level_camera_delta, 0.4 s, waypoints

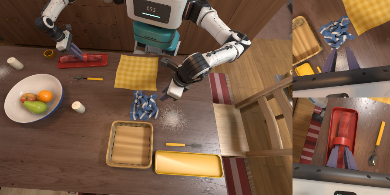R -413 707 628, 34 94 2, 7 0 -100, 18. L 91 573 283, -24 97 10, 38 0 93, 30. Base. Camera 754, 2 90 43, 100 -2 0

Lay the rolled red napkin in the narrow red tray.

R499518499500500500494 L500500500500500500500 B500500500
